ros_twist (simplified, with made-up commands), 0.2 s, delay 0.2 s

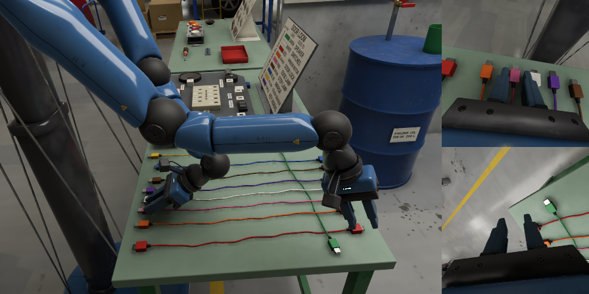R 723 -313 125, 41 -14 -90, -85 31 -43, 32. L 222 -174 27, -82 -7 -57, -9 100 0, 26. Base. Camera 470 -781 634, -7 82 -56, 100 5 -4

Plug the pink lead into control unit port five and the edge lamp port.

right_twist: {linear: {x: 0.000, y: 0.000, z: 0.000}, angular: {x: 0.00, y: 0.00, z: 0.00}}
right_gripper: {position: 0.032}
left_twist: {linear: {x: 0.003, y: -0.004, z: -0.020}, angular: {x: 0.00, y: 0.00, z: 0.00}}
left_gripper: {position: 0.026}
cmd_vel: {linear: {x: 0.000, y: 0.000}, angular: {z: 0.00}}
